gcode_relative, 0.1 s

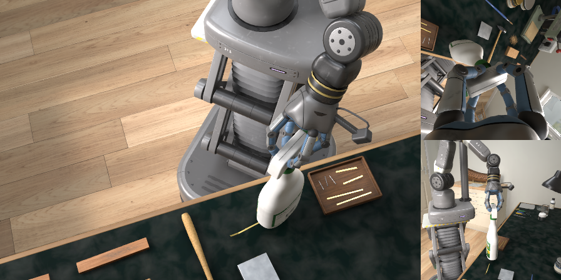R 352 203 297, 48 -14 -87, 40 -84 36, 31, tips 0 -21 122, 22 0 122, 0 23 122, -22 0 122. Camera 773 320 1155, -39 -25 -88, -46 89 -5

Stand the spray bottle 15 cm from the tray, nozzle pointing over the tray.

G91 G1 X-3.0 Y-2.9 Z-3.9 A-0.1 B0.0 C-6.2 S15.9
